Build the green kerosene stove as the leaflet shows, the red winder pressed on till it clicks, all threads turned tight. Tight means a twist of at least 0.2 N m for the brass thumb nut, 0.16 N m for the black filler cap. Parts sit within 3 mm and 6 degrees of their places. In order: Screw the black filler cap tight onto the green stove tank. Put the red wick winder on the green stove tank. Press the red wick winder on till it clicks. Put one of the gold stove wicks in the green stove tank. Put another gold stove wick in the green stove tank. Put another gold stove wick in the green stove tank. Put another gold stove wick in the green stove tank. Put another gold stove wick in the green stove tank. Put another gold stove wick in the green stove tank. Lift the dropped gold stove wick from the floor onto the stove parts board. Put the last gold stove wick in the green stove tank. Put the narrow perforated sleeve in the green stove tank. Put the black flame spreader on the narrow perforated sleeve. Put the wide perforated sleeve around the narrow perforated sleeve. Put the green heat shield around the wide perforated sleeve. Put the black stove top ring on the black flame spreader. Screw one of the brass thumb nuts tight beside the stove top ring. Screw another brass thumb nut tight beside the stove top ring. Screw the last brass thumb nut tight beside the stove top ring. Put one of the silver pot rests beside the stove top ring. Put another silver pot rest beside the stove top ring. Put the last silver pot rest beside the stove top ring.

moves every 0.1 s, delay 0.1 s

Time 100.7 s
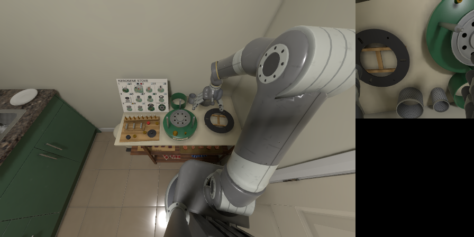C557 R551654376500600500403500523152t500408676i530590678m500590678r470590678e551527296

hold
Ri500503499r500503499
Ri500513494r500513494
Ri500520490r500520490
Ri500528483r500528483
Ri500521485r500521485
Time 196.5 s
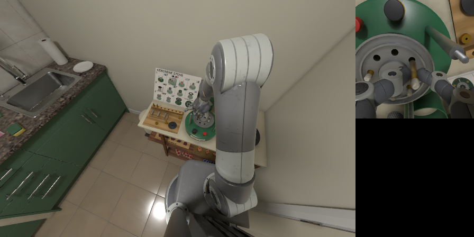C557 R539681376497600507423493563006t500483675i530600675m500512678r470599675e531536309

R500509499
hold
hold
hold
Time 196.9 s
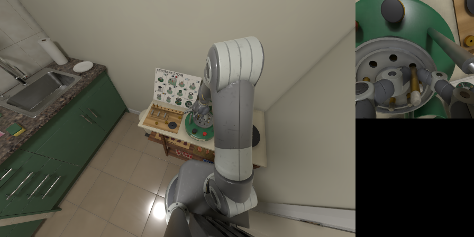C557 R539686376497600508423493563006t500483675i530600675m500512678r470599675e530538312

R500500500t500505498m500493497
Rt500501500m500499500
R500500500t500498500m500501500
Rt500497500m500502500
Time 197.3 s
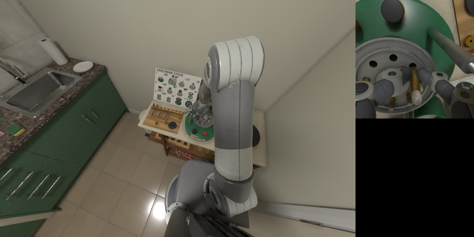C557 R539686376497600508423493563007t500483676i530600675m500513678r470599675e530538312

R500500501t500496500m500503500
R500498501t500492500i500507496m500510500r500507496
R500487500t500486500i500514491m500515500r500514491
R500475500t500489500i500519487m500513500r500519487
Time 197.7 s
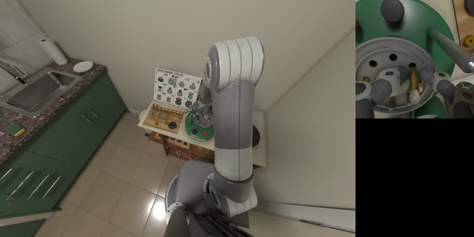C557 R539685376497600508423493563016t500478676i530601674m500518678r470600674e530538312

R499464500i500517488r500517488
R496460502500501500500i500512491r500512491
R487472507499502500500r500506494
R476489513499503500500i500503497r500503497
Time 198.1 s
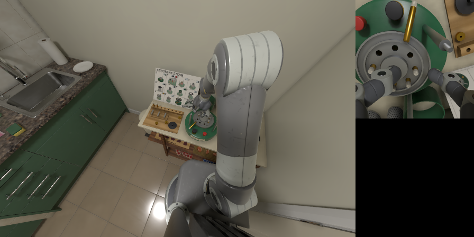C557 R538669377497600508423493564040t500467676i530623659m500530678r470623659e530531302

R463503522499505500500r500502498
R453510527499506501500i500502498r500503497
R448514529500506501500i500504496e469523521
R447514530500506501500r500505496e467525520
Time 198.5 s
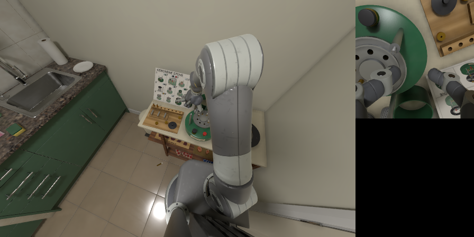C557 R524670385497600507428493569040t500467676i530621660m500530678r470621660e524536306

R447513529500507501500r500503497
R448513530500507501500r500504496
R448514530500507501500
R447514530501507501500
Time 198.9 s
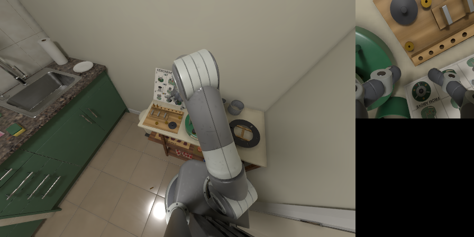C557 R500676398497600506435494576040t500467676i530622660m500530678r470623658e510548315

R448514529501506501500
R448513529501506501500e475541516
R450513530501507502500e477545516
R450513529500506502500
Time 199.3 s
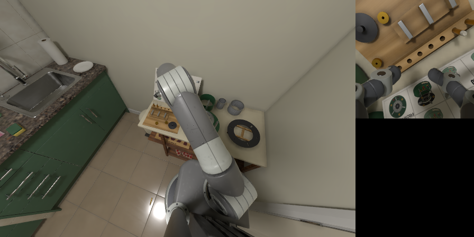C557 R477682411498600506444494582040t500467676i530622660m500530678r470625657e498565323

R456514526500506501500
R463515522501505501500
R475518515501503501500
R488521508
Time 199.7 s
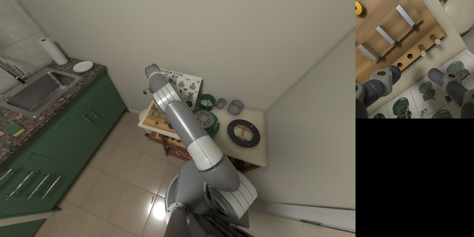C557 R457688422498600505452494587040t500467676i530622660m500530678r470625656e492588330

R497515504501501502500
R500505502
hold
hold
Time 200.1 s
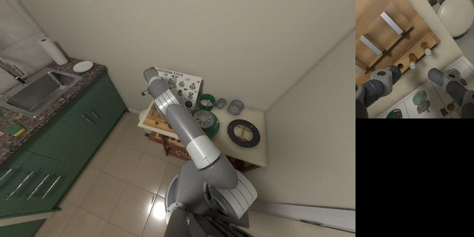C557 R454694424496600506453493588040t500467676i530622660m500530678r470625656e492596333

R500509500t500502500i500503497m500497500
R500517500t500505500m500495500
R501520500m500495500
R500517501t500505500m500495500
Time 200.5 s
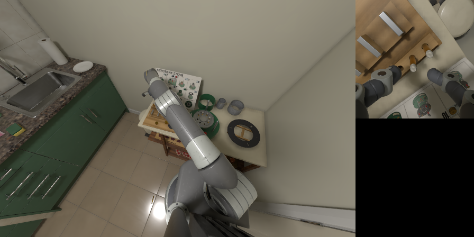C557 R454699424496600506453493588034t500470676i530621660m500527678r470625656e492599334

R500511500t500505500m500496500
Rt500502500m500497499r500499501
Rt500505499i500502499m500492498r500495504
Rt500501499i500504496m500497499r500500501
